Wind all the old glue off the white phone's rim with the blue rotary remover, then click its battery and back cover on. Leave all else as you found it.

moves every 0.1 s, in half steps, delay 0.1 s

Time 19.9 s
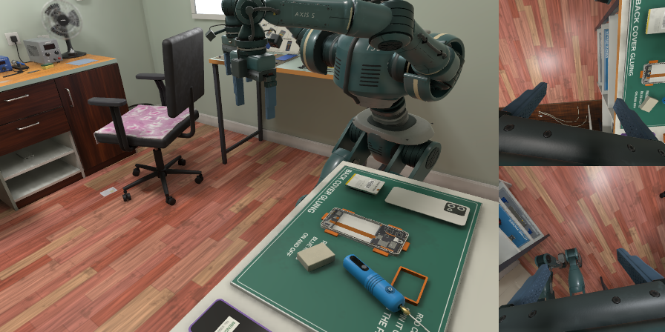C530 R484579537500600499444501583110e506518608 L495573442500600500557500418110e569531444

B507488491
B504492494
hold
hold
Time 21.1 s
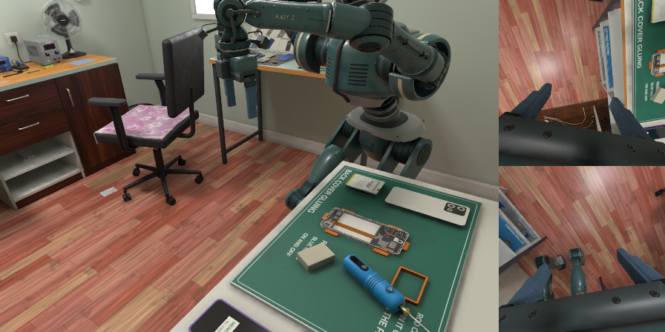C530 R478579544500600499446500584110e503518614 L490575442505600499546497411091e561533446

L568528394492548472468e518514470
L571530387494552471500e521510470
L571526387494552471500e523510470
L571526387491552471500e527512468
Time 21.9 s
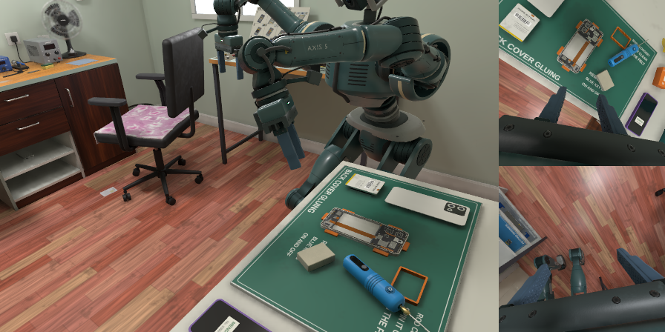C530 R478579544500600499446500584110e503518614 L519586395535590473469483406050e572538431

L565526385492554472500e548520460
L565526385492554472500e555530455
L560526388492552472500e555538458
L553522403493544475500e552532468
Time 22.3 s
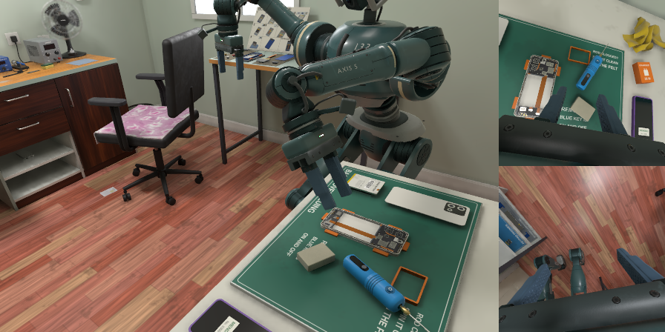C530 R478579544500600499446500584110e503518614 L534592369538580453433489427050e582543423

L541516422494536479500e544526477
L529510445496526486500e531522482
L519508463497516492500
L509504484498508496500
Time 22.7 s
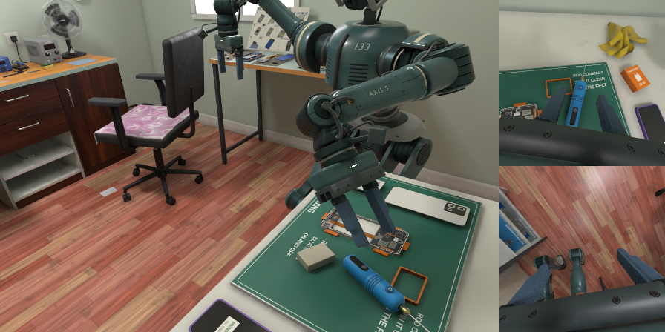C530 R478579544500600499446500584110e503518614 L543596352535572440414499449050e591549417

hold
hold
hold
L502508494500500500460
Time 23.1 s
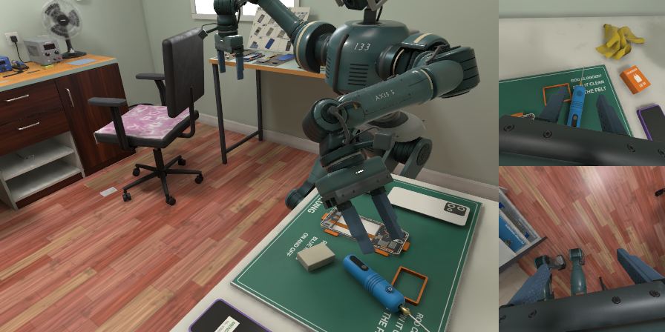C530 R478579544500600499446500584110e503518614 L544597350534571438412500452050e593550416

L505520488500500500460
L507532482500500500460
L510540479499500502461
L512542476
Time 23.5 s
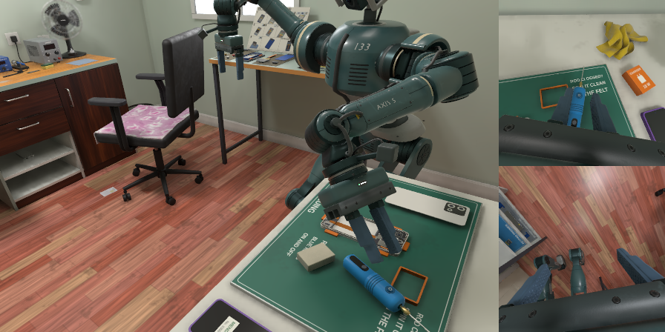C530 R478579544500600499446500584110e503518614 L546602347534571438412500452025e592552416

L511542478
L509534484
L506524487
L504518493
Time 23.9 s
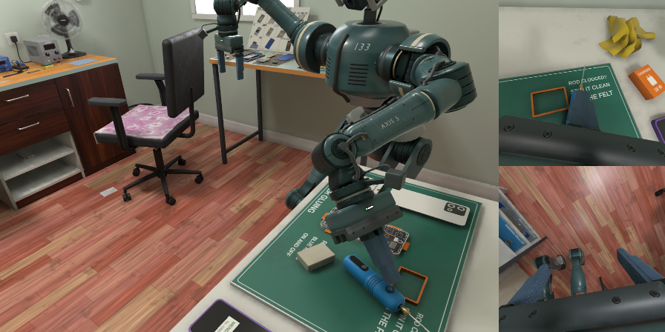C530 R478579544500600499446500584110e503518614 L548610342534571438412500452000e592557415

L500516497
L499514502
L500508500
L500496500
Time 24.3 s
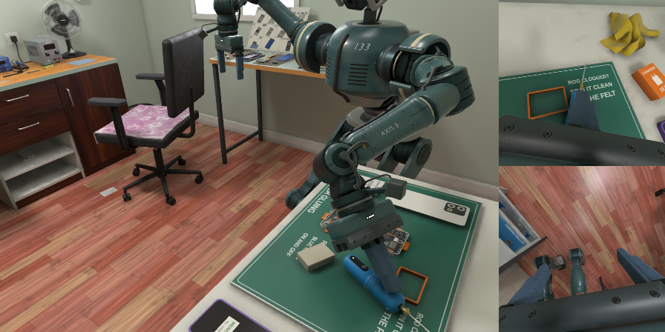C530 R478579544500600499446500584110e503518614 L548613342534570438412499452000e592559415

L500488500501500498540
L499486502500500500540
L496490505500500500540
L498494506500500500540
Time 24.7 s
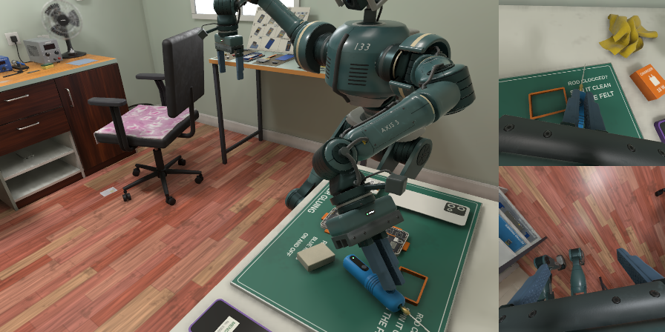C530 R478579544500600499446500584110e503518614 L548611342534571438412500452014e592558415

L499498504500500500532
hold
L500500500
hold
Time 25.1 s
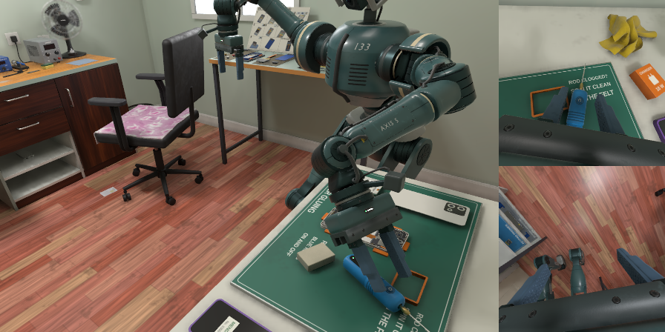C530 R478579544500600499446500584110e503518614 L548610343534571438412500452050e592557415

hold
hold
hold
hold
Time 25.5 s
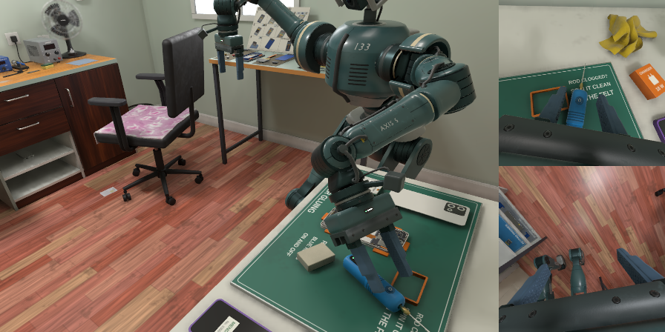C530 R478579544500600499446500584110e503518614 L548610343534571438412500452050e592558415

hold
hold
L500502500
L500508500
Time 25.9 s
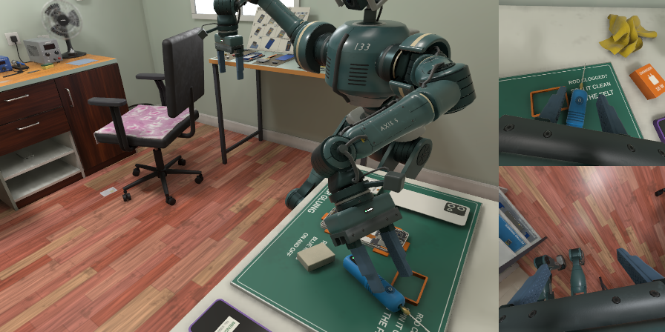C530 R478579544500600499446500584110e503518614 L548610343534571438412500452050e592558415

L500514500
L501524498
L501530498
L500526500
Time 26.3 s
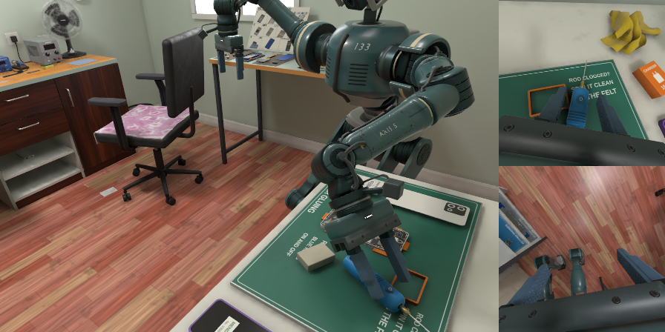C530 R478579544500600499446500584110e503518614 L548614343534571438412500452050e592559415

L499520502
hold
L500502500
L500500500500500500460
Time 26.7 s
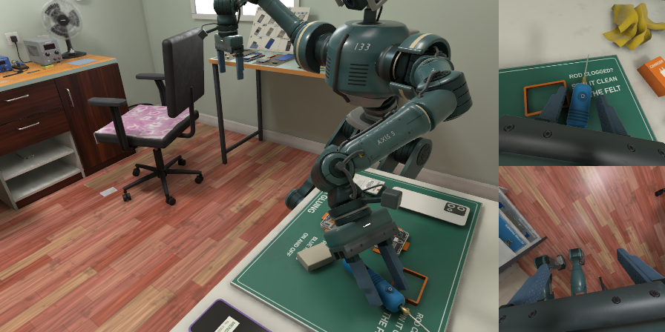C530 R478579544500600499446500584110e503518614 L548618343534571438412500452050e591561415

L500500500500498500460
L500500500500500500460
L500500500500500500464
hold
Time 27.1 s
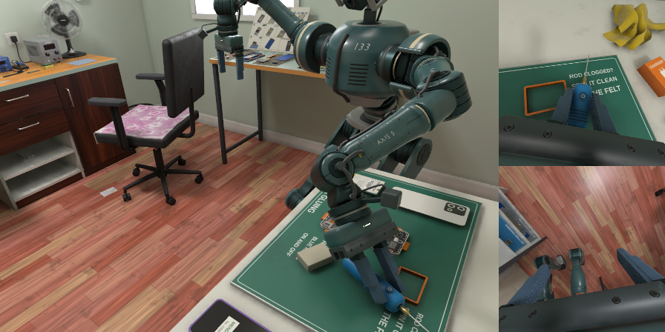C530 R478579544500600499446500584110e503518614 L548618343534571438413500452030e591561415

hold
L500498500
L500488500e499488502
L500472503502500501500
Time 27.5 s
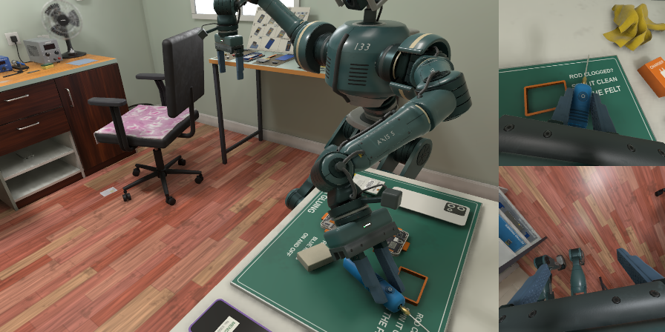C530 R478579543500600499446500584110e503518614 L548617343535571438413500451029e591561415

L503450518507504504500
L510440535513508506500
L512448553521512510500
L513464567528516511500
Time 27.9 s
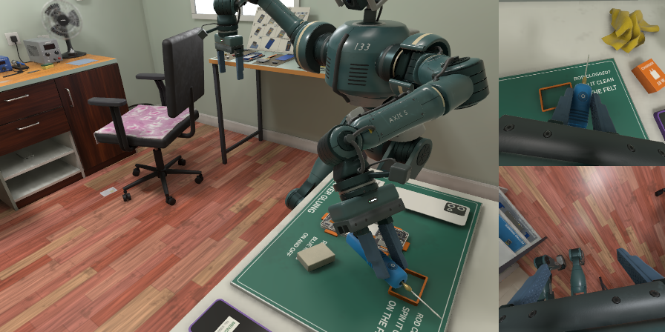C530 R478579544500600499446500584110e503518614 L549607348529576442411500455029e597555414

L517476573531516511500
L516484570532516512500
L517490565532516512500e557492499
L517492563532516509500
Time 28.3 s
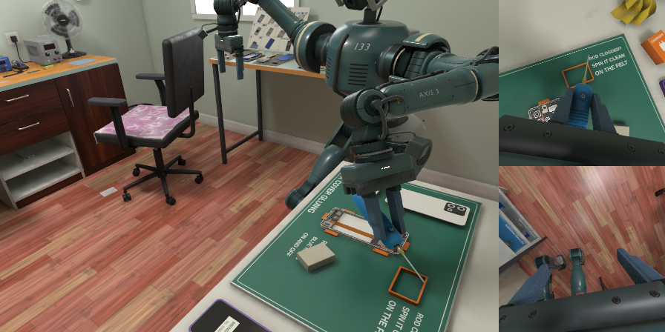C530 R478579544500600499446500584110e503518614 L552602363516589457406501467029e613551412

L516494561532514509500
L514498557532514509500
L514500551532514509500
L512500545529512506500
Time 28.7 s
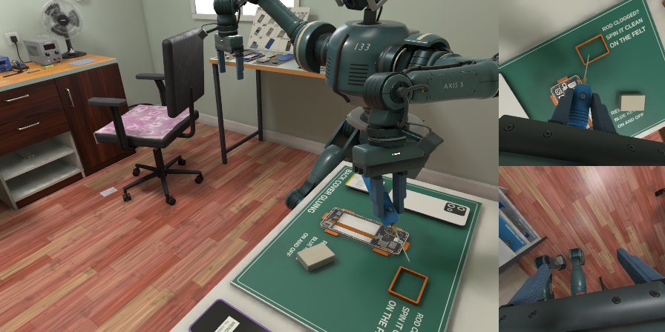C530 R478579544500600499446500584110e503518614 L556601376505597478402500478029e623552413

L508500533520508504500
L506500521511506502500
L502500510507502501500
hold
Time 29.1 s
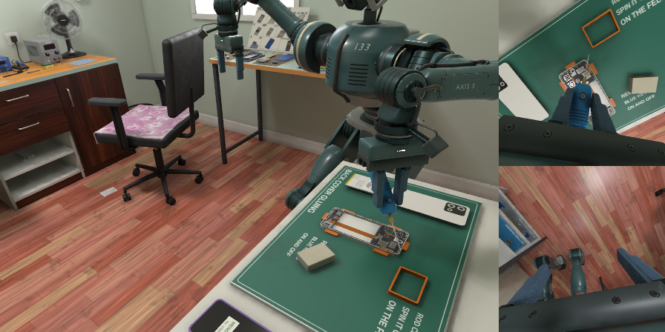C530 R478579544500600499446500584110e503518614 L557601382501600491401500484029e627553413

L500500500500500500500
hold
hold
hold
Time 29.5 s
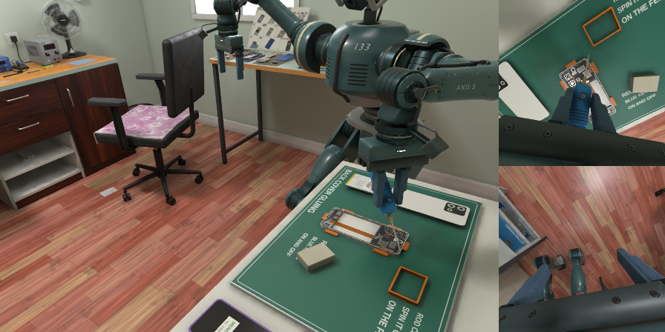C530 R478579544500600499446500584110e503518614 L557601382501600491401500484029e627553413

hold
hold
hold
hold
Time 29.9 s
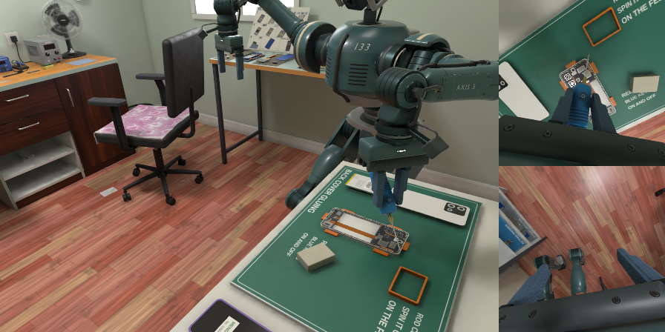C530 R478579544500600499446500584110e503518614 L557601382501600491401500484029e627553413

hold
hold
hold
hold
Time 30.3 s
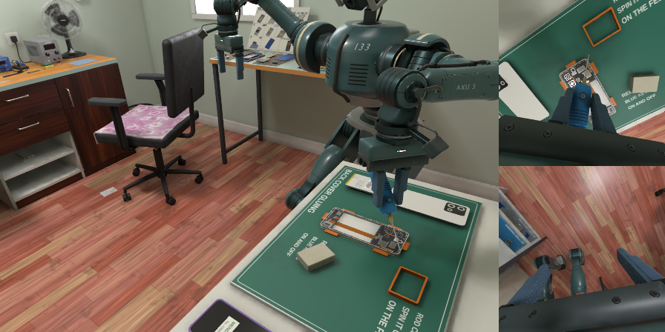C530 R478579544500600499446500584110e503518614 L557601382501600491401500484029e627553413

hold
hold
hold
hold
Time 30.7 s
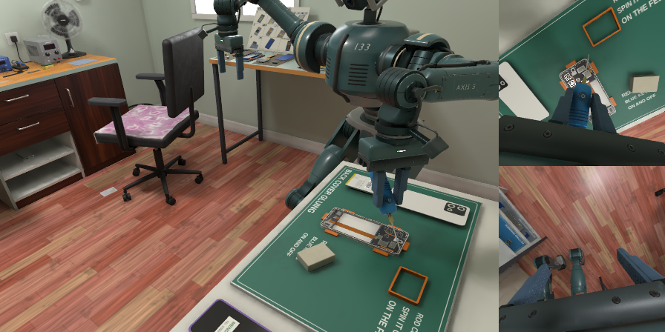C530 R478579544500600499446500584110e503518614 L557601382501600491401500484029e627553413

hold
hold
hold
hold
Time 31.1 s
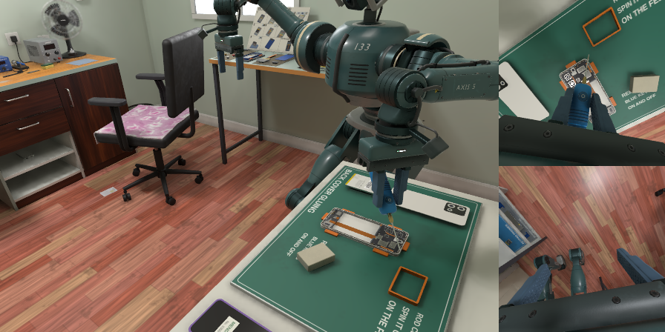C530 R478579544500600499446500584110e503518614 L557601382501600491401500484029e627553413

hold
hold
hold
hold
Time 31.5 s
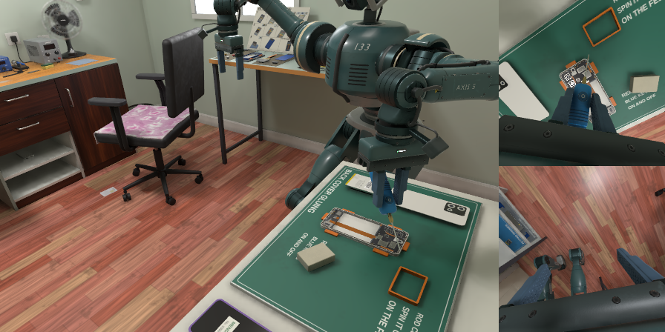C530 R478579544500600499446500584110e503518614 L557601382501600491401500484029e627553413

hold
hold
hold
hold
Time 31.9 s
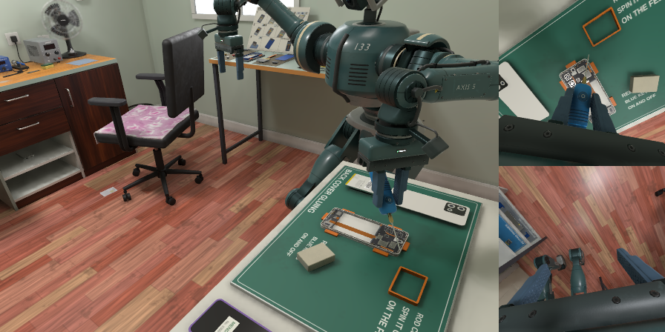C530 R478579544500600499446500584110e503518614 L557601382501600491401500484029e627553413

hold
hold
hold
L496502505
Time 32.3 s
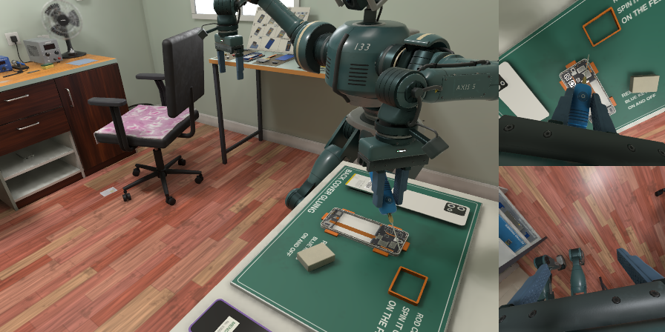C530 R478579544500600499446500584110e503518614 L557601382501600491401500484029e627553413

L494506510
L489512519
L486516525
L489516519
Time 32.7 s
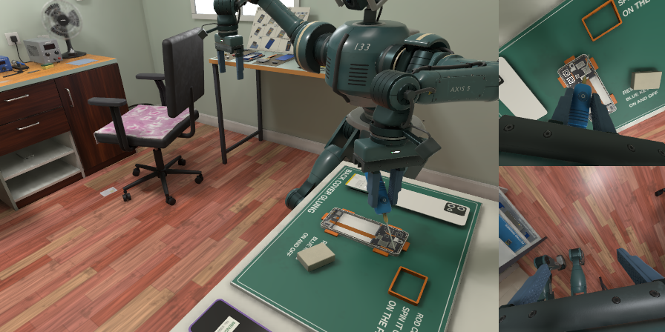C530 R478579544500600499446500584110e503518614 L556603385501600491401500484029e627554413

L495512509
L499506504
hold
L500500500
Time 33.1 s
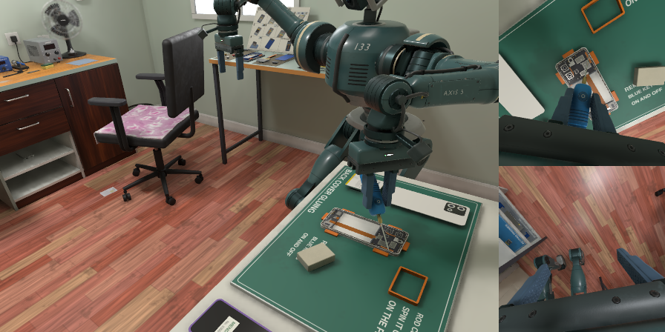C530 R478579543500600499446500584110e503518614 L555606387501600491401500484029e626554412

hold
hold
hold
hold
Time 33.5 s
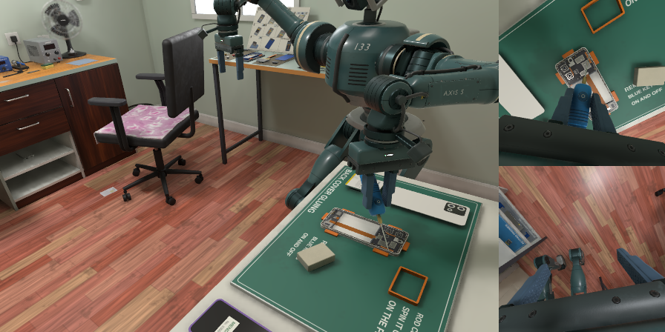C530 R478579544500600499446500584110e503518614 L555606387501600491401500484029e626554412

hold
hold
hold
hold
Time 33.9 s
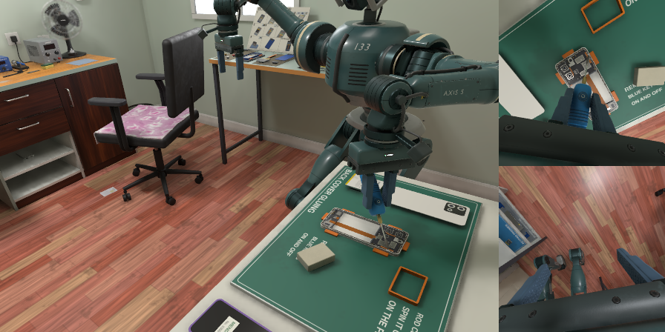C530 R478579544500600499446500584110e503518614 L555606387501600491401500484029e626554412

hold
hold
hold
hold
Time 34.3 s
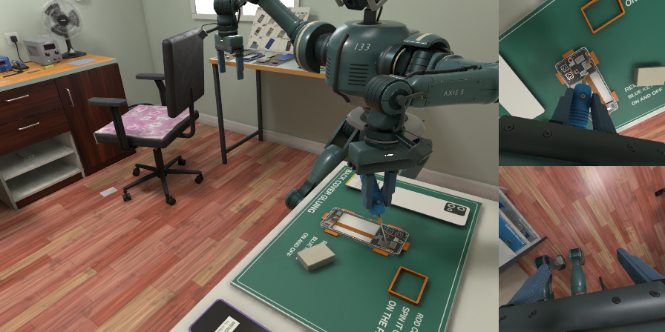C530 R478579544500600499446500584110e503518614 L555606387501600491401500484029e626554412

hold
L502500501
L497502503
L493502505
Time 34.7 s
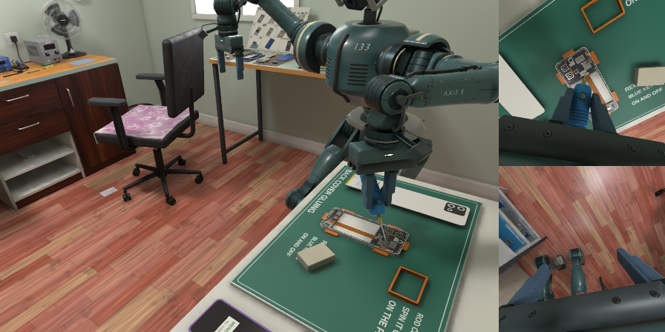C530 R478579544500600499446500584110e503518614 L555606387501600491401500484029e626554412

L491502508
L492502509
L492502509
L492500506
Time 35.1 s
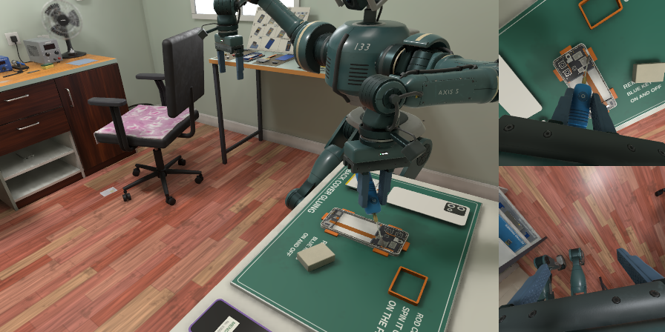C530 R478579544500600499446500584110e503518614 L553606389501600490401500484029e625554412

L491500508
L491502508
L491502508
L492500506
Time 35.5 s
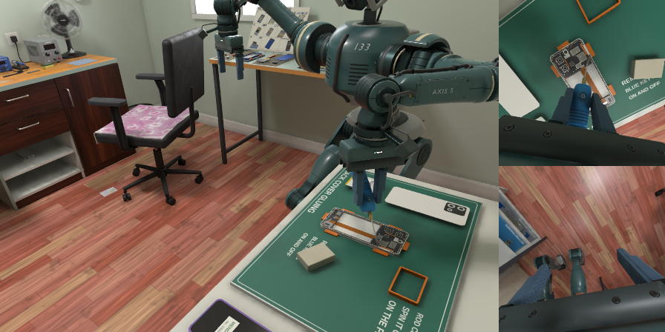C530 R478579544500600499446500584110e503518614 L551606390501600490401500484029e624554412

L491500508
L491500508
L491502508
L492500506
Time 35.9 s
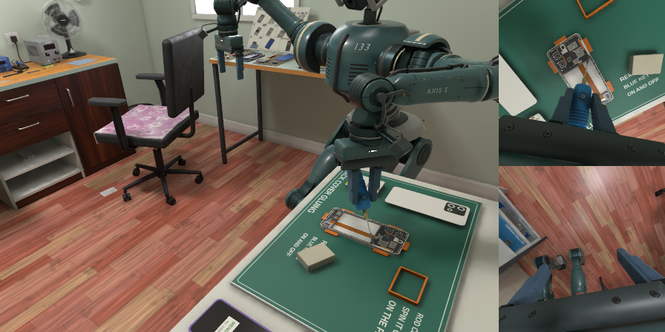C530 R478579544500600499446500584110e503518614 L549606392502600491401500484029e622553412

L492500506
L491500508
L491500508
L491500508
